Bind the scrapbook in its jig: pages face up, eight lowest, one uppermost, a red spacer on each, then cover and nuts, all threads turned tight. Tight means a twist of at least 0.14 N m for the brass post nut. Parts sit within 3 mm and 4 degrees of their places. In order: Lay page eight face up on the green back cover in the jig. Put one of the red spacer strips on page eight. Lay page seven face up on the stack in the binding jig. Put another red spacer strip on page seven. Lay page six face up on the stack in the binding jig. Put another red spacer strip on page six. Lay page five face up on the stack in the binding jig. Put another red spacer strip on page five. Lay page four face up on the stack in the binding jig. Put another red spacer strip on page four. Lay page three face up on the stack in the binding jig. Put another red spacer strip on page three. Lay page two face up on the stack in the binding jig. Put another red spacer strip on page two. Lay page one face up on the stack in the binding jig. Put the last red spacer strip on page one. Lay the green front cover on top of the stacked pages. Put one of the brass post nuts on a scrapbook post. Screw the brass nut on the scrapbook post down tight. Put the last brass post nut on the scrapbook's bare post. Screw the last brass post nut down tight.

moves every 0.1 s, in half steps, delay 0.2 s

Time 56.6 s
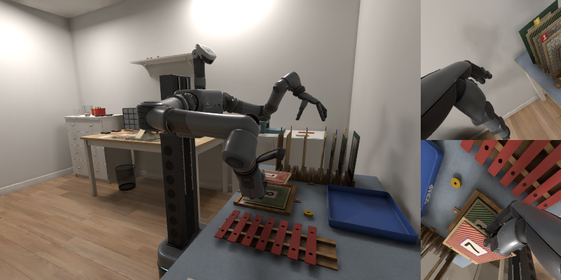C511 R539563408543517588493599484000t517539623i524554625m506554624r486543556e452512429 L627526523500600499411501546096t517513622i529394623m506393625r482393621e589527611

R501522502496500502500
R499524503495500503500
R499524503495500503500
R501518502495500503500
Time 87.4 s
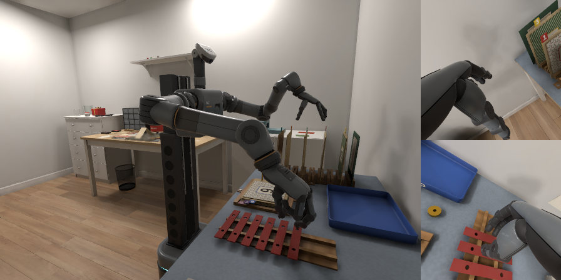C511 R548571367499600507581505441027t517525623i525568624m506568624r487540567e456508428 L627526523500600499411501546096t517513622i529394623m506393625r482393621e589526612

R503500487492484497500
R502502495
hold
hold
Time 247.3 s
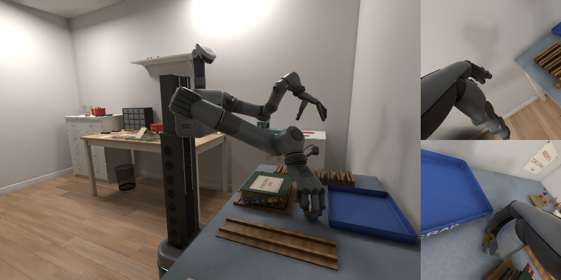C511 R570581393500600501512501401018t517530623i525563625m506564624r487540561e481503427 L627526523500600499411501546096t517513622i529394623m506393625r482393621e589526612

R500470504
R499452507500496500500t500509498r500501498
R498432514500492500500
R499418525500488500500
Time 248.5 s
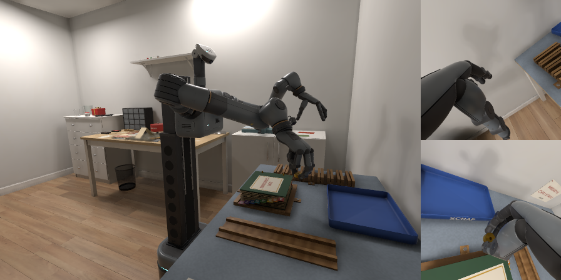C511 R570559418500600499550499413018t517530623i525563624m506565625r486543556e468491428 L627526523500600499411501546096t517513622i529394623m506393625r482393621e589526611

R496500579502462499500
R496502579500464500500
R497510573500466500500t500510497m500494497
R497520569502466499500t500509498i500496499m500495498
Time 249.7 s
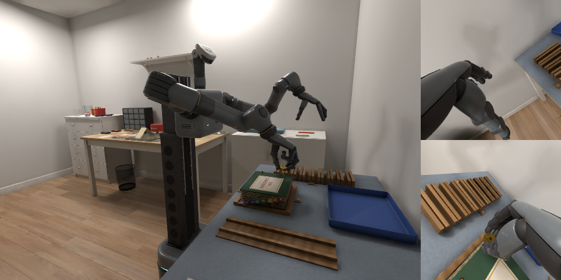C511 R569565447499600500600501501018t517530623i525563624m506565625r486543556e461489429 L626526523500600499411501546096t517513622i529394623m506393625r482393621e589527611

R500498500500432500500
R500498500500432500500
R500498500500424500500e541524492
R499500503500410500500
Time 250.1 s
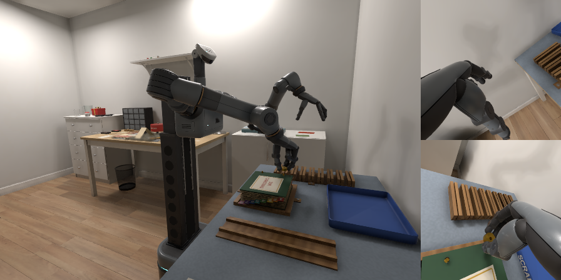C511 R569565447500600499587501548017t517530623i525563624m506564624r486543556e465488429 L627526523500600499411501546096t517513622i529394623m506393625r482393621e589527611

R499500503503400501500
R501500502503394501500
R500500500501392502500e590532510
R498500501500394500500
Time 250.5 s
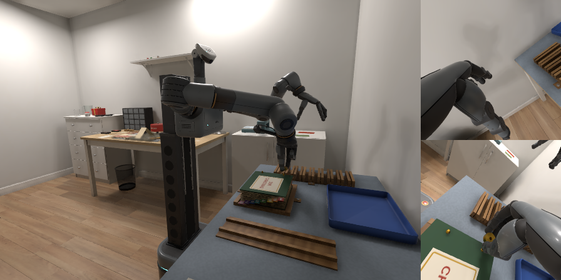C511 R569564447500600500534500594017t517530623i525563624m506564624r486543556e479496427 L627526523500600499411501546096t517513622i529394623m506393625r482393621e589526612

R500498500500394500500
R499500498498394501500e587506529
R499502498496394502500
R499500498496392502500
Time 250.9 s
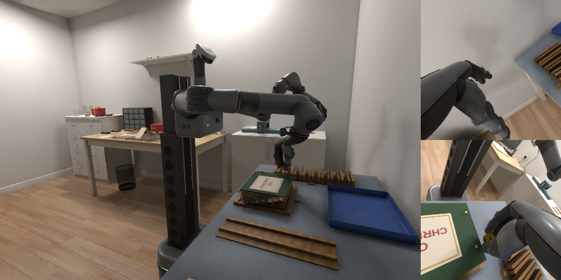C511 R569564447501600501458499591017t517530623i525563624m506564624r486543556e497500432 L627526523500600499411501546096t517513622i529394623m506393625r482393621e589526612

R497500499496392502500e556484530
R499500498498394501500e546464528
R499498498498418501500e526464520
R497498499496458502500
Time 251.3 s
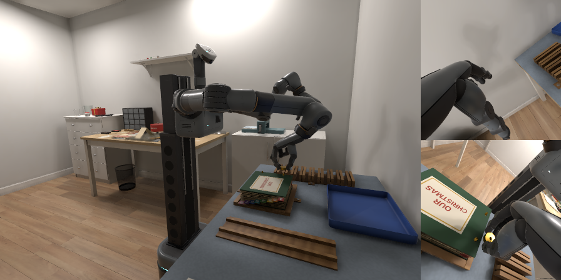C511 R569565447501600501406500535017t517530623i525563624m506564624r486543556e509497438 L627526523500600499411501546096t517513622i529394623m506393625r482393621e589526612

hold
Rt501510497i500496499m500494498
Rt501508498i500497499m500495498
hold
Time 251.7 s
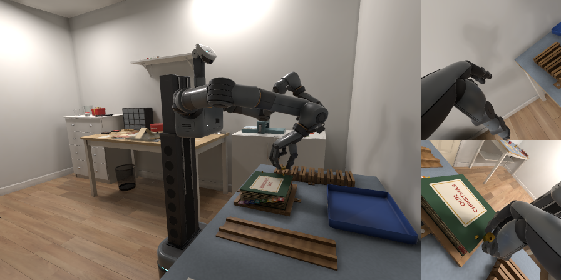C511 R569564447500600500401500517017t517530623i525563624m506564624r486543556e511495439 L627526523500600499411501546096t517513622i529394623m506393625r482393621e589526612

R500500500
R498500496
R498502492
R498502492
R498502492
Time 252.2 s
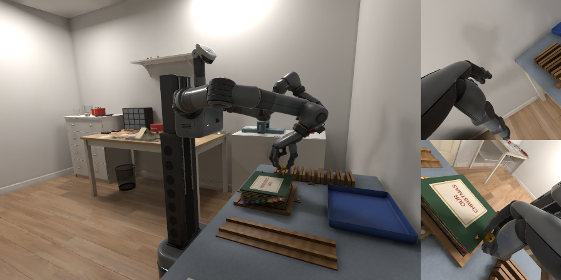C511 R569564447500600500401500517018t517530623i525563624m506564624r486543556e511495439 L627526523500600499411501546096t517513622i529394623m506393625r482393621e589526611

R499500489
R499500489
R497500490
R497502490
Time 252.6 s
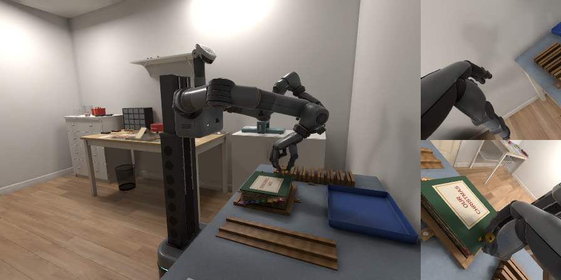C511 R569565444500600500401500517018t517530623i525563624m506564624r486543556e510495438 L627526523500600499411501546096t517513622i529394623m506393625r482393621e589526611

R500502491
R501502493
R500502496
R498504496
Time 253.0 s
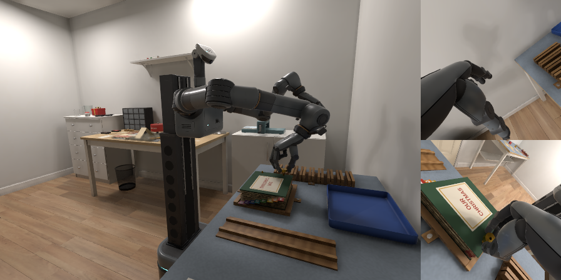C511 R568565442500600500401500517018t517530623i525563624m506564624r486543556e510496438 L627526523500600499411501546096t517513622i529394623m506393625r482393621e589526612

R497504499
hold
R500502500
R500504500
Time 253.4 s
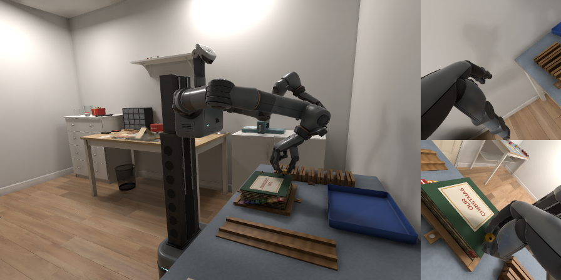C511 R568566442500600500401500517018t517530623i525563624m506564624r486543556e510496438 L627526523500600499411501546096t517513622i529394623m506393625r482393621e589526612

R501504502
R501504502
R500506500
R500500500t500510497m500494498
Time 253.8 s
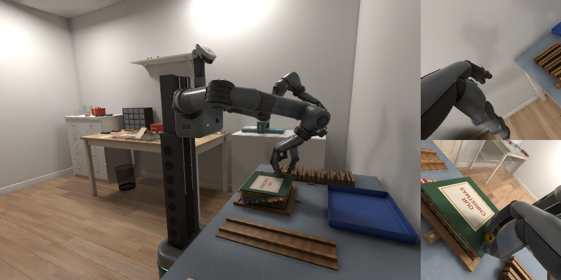C511 R568567442500600500401500517018t517530623i525563624m506564624r486543556e510496438 L627526523500600499411501546096t517513622i529394623m506393625r482393621e589526612

Rt500511497i500496499
hold
hold
hold
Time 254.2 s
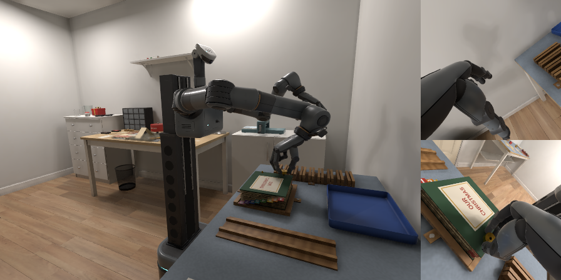C511 R568567442500600500401500517018t517530623i525563624m506564624r486543556e510496438 L627526523500600499411501546096t517513622i529394623m506393625r482393621e589527612

hold
hold
R498500501500530500500
R498502501500572500500
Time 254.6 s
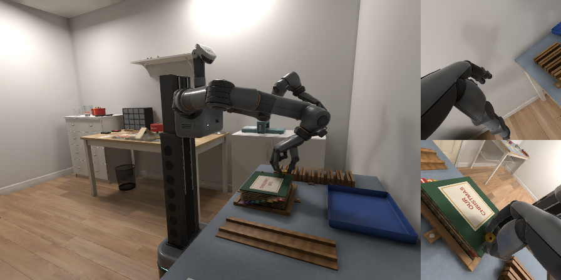C511 R568567442500600500401500517017t517530623i525563624m506564624r486543556e510496438 L627526523500600499411501546096t517513622i529394623m506393625r482393621e589526612

R499502498500596500500i500495499m500493498
R497500499500602500500t501512497m500493497
R497498499499602498500i500494499m500492497
R498500501499602498500
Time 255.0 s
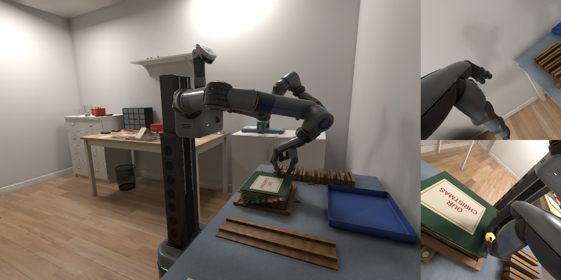C511 R568567442499600500423500564018t516530623i525564624m506565625r486543556e504498435 L627526523500600499411501546096t517513622i529394623m506393625r482393621e589526612

R498500501501602497500
R500500500502604499500
R500502500500604500500
R500502500500602500500
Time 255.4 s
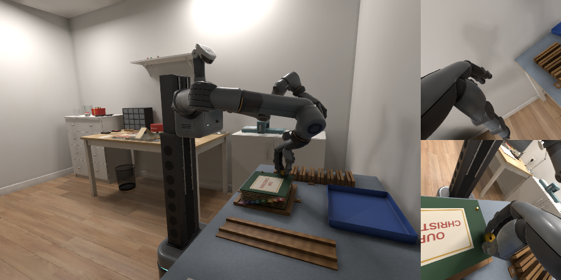C511 R567567442500600499489501599017t516530623i525563625m506564624r486543556e488497429 L627526523500600499411501546096t517513622i529394623m506393625r482393621e589526611

R500502500499602498500
R500502500499602498500
R499502498499602498500
R500504496496598497500
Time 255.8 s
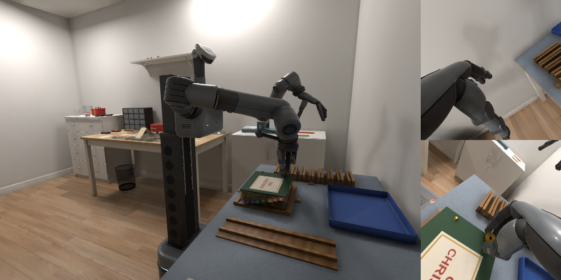C511 R567567442499600500553501585017t516530623i525563625m506564624r486543556e474493427 L627526523500600499411501546096t517513622i529394623m506393625r482393621e589526612

R496506497489586497500
R495506496482578496500
R499504498490592498500
R501502502507620496500
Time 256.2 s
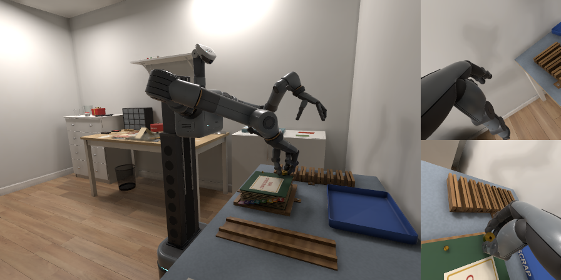C511 R567567442499600495597502524017t517531623i525564625m506564624r486543556e461488429 L627526524500600499411501546096t517513622i529394623m506393625r482393621e589526612

R503502501512630494500
R504502500506620495500
R503504501499608498500
R502504499498604501500
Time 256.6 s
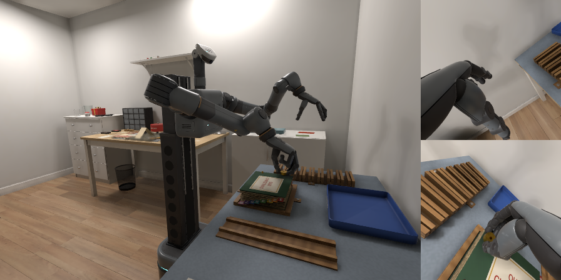C511 R568567443499600501583501444017t516531623i525564625m506565625r486543556e466494427 L627526523500600499411501546096t517513622i529394623m506393625r482393621e589526611

R502502499498604501500
R502502499497604504500
R502502499497602504500
R499502498499604503500
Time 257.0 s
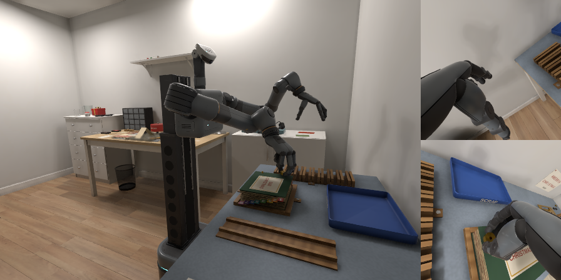C511 R568567443501600501520501402017t516531623i525563625m506564624r486543556e485502428 L627526523500600499411501546096t517513622i529394623m506393625r482393621e589526611

R500502500499588503500
R498502501499548503500
R498502501499514503500
hold
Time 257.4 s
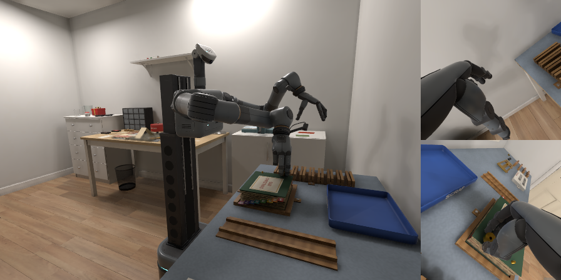C511 R569568442501600500455501411017t516531623i525563625m506564624r486543556e497507431 L627527523500600499411501546096t517513622i529394623m506393625r482393621e589526611

hold
R500500500500500500500t501507498i500496499m500496499
Rt500501500i500499500m500499500
Rt500499500i500501500m500501500
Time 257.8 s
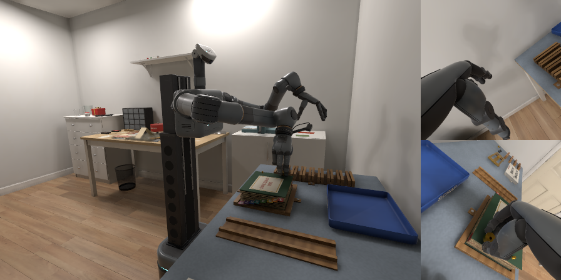C511 R569568442501600500453500412017t516530623i525563625m506564624r486543556e497508432 L627526523500600499411501546096t517513622i529394623m506393625r482393621e589526612

Rt500499500i500502500m500502500
Rt500498500i500503500m500502500
Rt500498500i500503500m500503500
Rt500495500i501505500m500505500r500499503
Rm500504500r500499505
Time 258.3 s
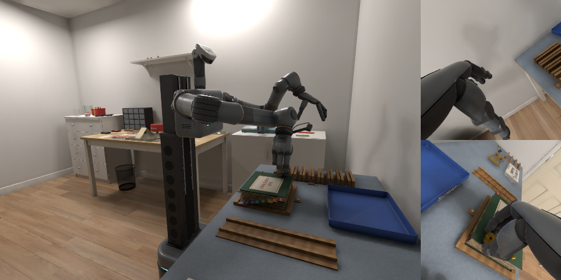C511 R569568442501600500453500412023t516527624i525566625m506567625r486543556e497508432 L627526523500600499411501546096t517513622i529394623m506393625r482393621e589526612

Rt501497500m500501500r500499505
Rr500499506
Rr500499505
R498498501r500499504e503494501
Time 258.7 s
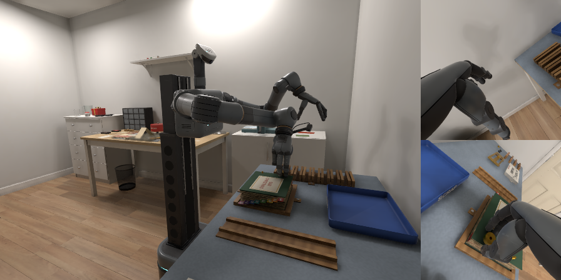C511 R569568442501600500453500412031t517524624i526570625m506570625r487541562e497508432 L627526523500600499411501546096t517513622i529394623m506393625r482393621e589526611

R499498503501484502500e496476497
R501498502500446500500r500500501
R498500501500414500500r500500501e443468482
R496500502500400500500
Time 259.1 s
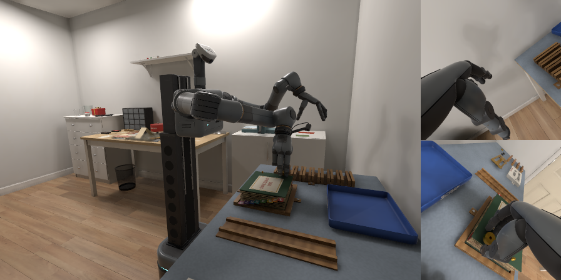C511 R569567443500600500469500405031t517523624i526571625m506570625r487540566e495504431 L627527523500600499411500546096t517513622i529394623m506393625r482393621e589526612

R498498501502398499500
R498498501502400499500
R499500503501400497500
R499500503501398497500
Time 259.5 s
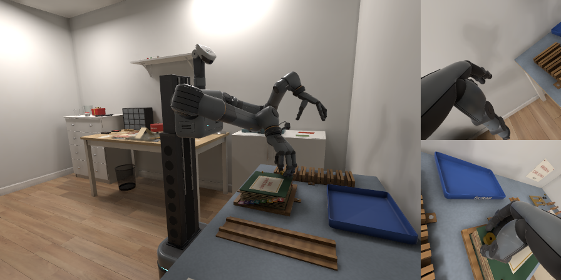C511 R568567443499600500541501409031t517523624i526571625m506570625r487540567e478499427 L627526523500600499411501546096t517513622i529394623m506393625r482393621e589527611

R498500501502398499500
R497500499502400499500
R499498498501404497500
R499498498501416497500
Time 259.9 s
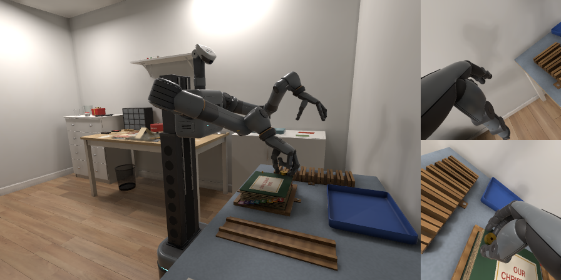C511 R568568443499600500592501461031t517523624i526571625m506570625r487540567e462494428 L627526523500600499411501546096t517513622i529394623m506393625r482393621e589527611

R499500498502426499500
R502498499502442499500e507484501
R502498499499470498500
hold
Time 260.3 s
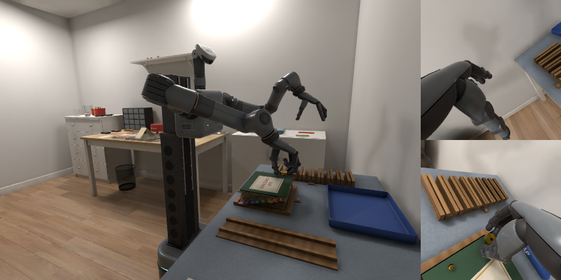C511 R568567443500600500599500515031t517523624i526571625m506570625r487540567e460490429 L627526523500600499411501546096t517513622i529394623m506393625r482393621e589527611

hold
hold
R500498500
R500498500500496500500
R499498498501474502500
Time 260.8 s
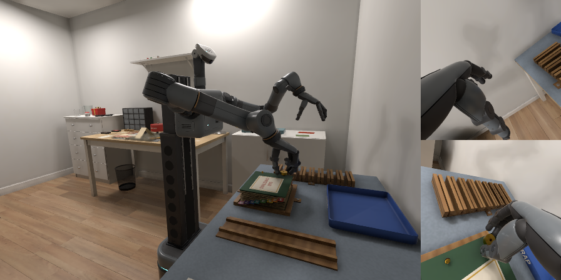C511 R568567443500600500598500519031t517523624i526571625m506570625r487540567e460490429 L627526523500600499411501546096t517513622i529394623m506393625r482393621e589526612

R497500499501448502500
R500500500500436500500
R502500499500424500500e538534491
R500498500502410499500
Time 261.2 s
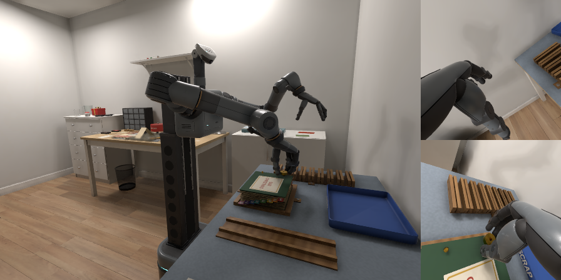C511 R568567443499600499588501548031t517523624i526571625m506570625r487540567e464490428 L627526523500600499411501546096t517513622i529394623m506393625r482393621e589526612

R498498501502398499500
R500498500502390499500
R500500500501388502500
R502500499500388500500e600530518
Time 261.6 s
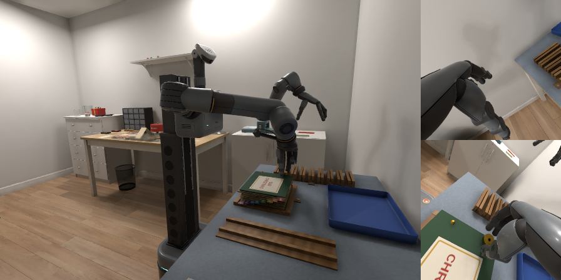C511 R568567443501600500534500594031t517523624i526571625m506570625r487540567e478500427 L627526523500600499411501546096t517513622i529394623m506393625r482393621e589526612

R501500497498386501500e600512523
R499500498498386501500
R501500497498388501500e576502530
R501500497496386502500e568488532
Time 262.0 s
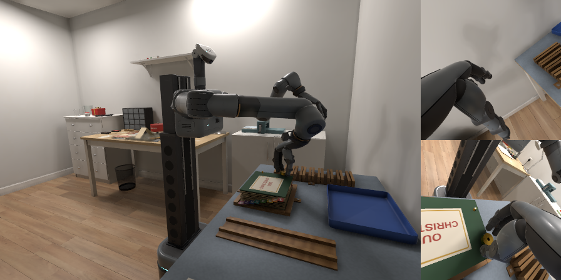C511 R568567443501600501462499593031t517523624i526571625m506570625r487540567e493503430 L627527523500600499411501546096t517513622i529394623m506393625r482393621e589526612

R501500497496406502500e547472525 Le500500500
R499500498496452502500
R499500498497486499500
R498500496
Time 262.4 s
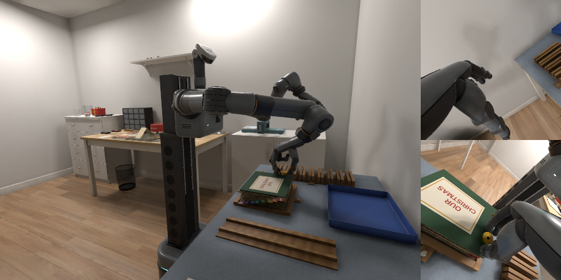C511 R568567443500600501410499544031t517523624i526571625m506570625r487540567e507501436 L627526524500600499411501546096t517513622i529394623m506393625r482393621e589526612

hold
R499500498
R498500496
R497500495t500505500i499494500m500495500
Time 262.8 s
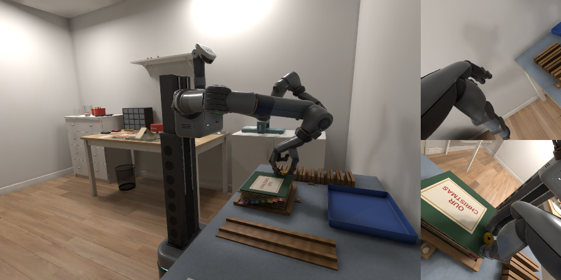C511 R568567442500600500410500543031t517523624i526571625m506570625r487540567e507501436 L627526523500600499411501546096t517513622i529394623m506393625r482393621e589526611

hold
Rt500505500i499494500m500495500
Rt500504500i499494500m500495500
R500500500t500499500i499494500m500499500
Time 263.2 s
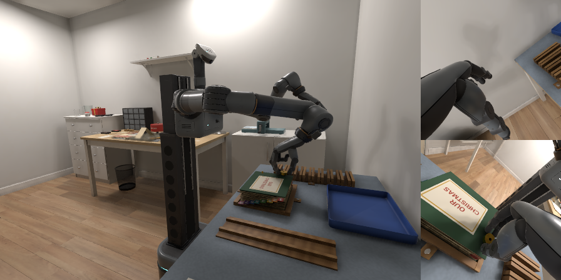C511 R567567441500600500410500543023t517527624i525565625m506566625r487540567e507501436 L627526523500600499411501546096t517513622i529394623m506393625r482393621e589526611

Ri499493500
Rt500505499i500497499m500497499
Rt501510498i500496498m500494498r500500497
R500500500500520500500t501513497i500495497m500493497
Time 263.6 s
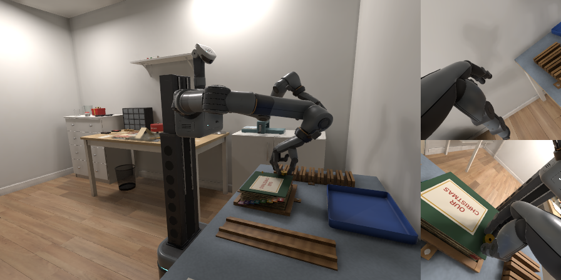C511 R567567441500600500410500543020t517527624i525561626m506565625r487540567e507501436 L627526523500600499411501546096t517513622i529394623m506393625r482393621e589526611

R500500500500562500500t501510498m500494498r500500497
R498500501500594500500r500500497e460494480
R498500501500606500500r500500497
R498500501500606500500t501511497i500494498m500493497r500500497
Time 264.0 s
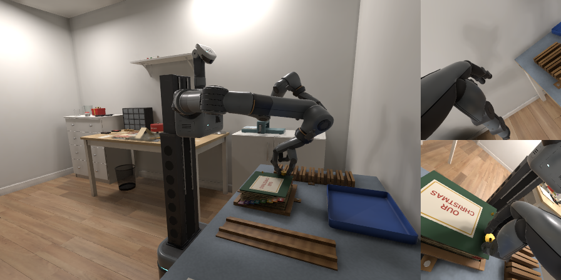C511 R567567442500600500434500575018t517529624i525561624m506564625r487540563e502500434 L627526523500600499411501546096t517513622i529394623m506393625r482393621e589526612

R501500502500606500500t501512497r500500497e424482474
R500500500500608500500i499493498m500492497
R500500500502608499500r500501497
R500500500502608499500e408466491
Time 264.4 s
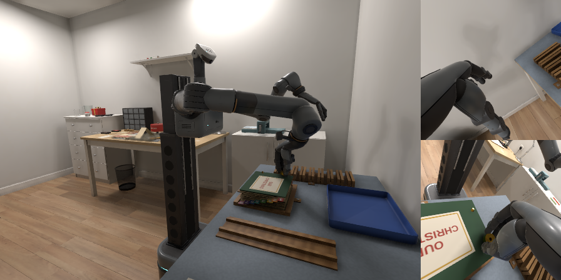C511 R567567442499600499506501600017t517529624i525561624m506564625r487540559e486497429 L627526523500600499411501546096t517513622i529394623m506393625r482393621e589526612

R502500499500608500500
R501500497499602498500r500501499
R501500497499586498500
R500502496499572498500
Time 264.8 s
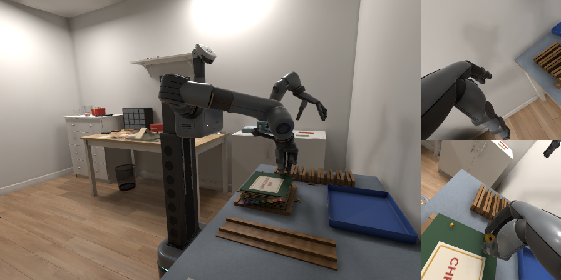C511 R567567442499600500574501567017t517530624i525561625m506564625r487541557e469490428 L627526524500600499411501546096t517513622i529394623m506393625r482393621e589527612

R500502496499568498500
R500500496499566498500
R501500497500564500500
R499502498500566500500
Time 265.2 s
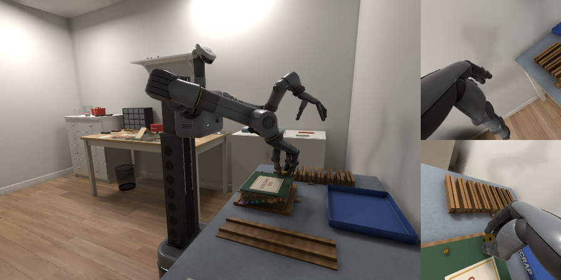C511 R568567442500600500596500527017t517530624i525562625m506564625r487542557e462488429 L627526524500600499411501546096t517513622i529394623m506393625r482393621e589527612

R499500498497574499500
R498500496497584499500
R500500496497594499500
R500500496498600501500e556520491
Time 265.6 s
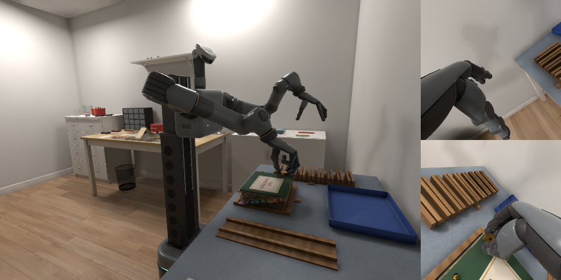C511 R568567443500600500595501468017t517529624i525562625m506564625r487542557e461491428 L627526524500600499411501546096t517513622i529394623m506393625r482393621e589527611

R500500496498604501500
R500500496498606501500
R499500494498608501500t501513496r500501500e598524508
R499500494498608501500
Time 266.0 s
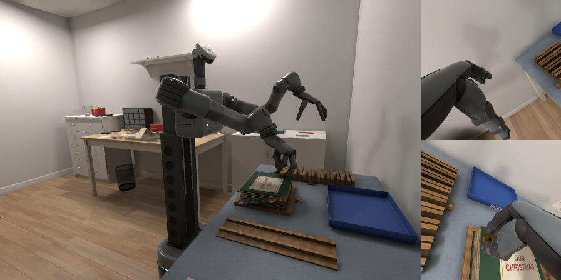C511 R568567442500600501547501412017t517529624i525561625m506563625r487542557e475496427 L627527524500600499411501546096t517513622i529394623m506393625r482393621e589526612

R498500496498608501500
R498500496498608501500t501515496i500495499m500495498e582518523
R497498499499582503500t500507498i500498499m500497499
R497498499499540503500t501500500i500500499m500499500e528496510
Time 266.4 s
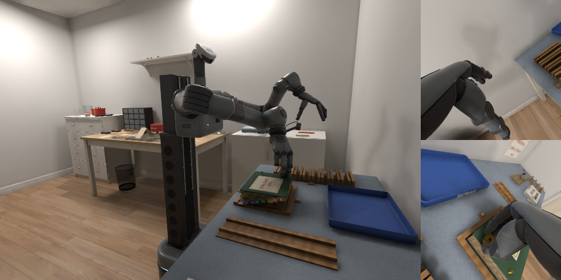C511 R568567442501600501469501405017t517528624i525560624m506563624r486543557e494501430 L627527523500600499411501546096t517513622i529394623m506393625r482393621e589526612

Rt500499500i500501500m500501500
Rt501498500i500501500
Rt500498500i500502501m500502500
Rt500498500i500503500m500503500
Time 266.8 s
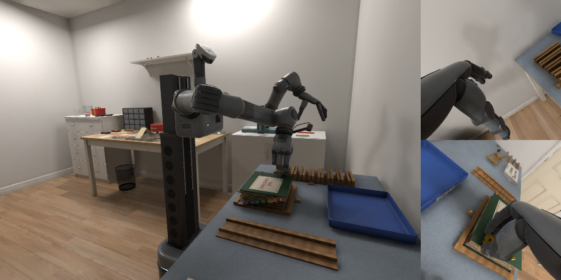C511 R568567442500600500452500412021t517525624i525562625m506564625r486543557e498500432 L627526523500600499411501546096t517513622i529394623m506393625r482393621e589526611

Rt500496500i501509500m500506500r500498504
Rt500497500i501507500r500499505
Rt500500499r500499505
Rt500501500r500499505
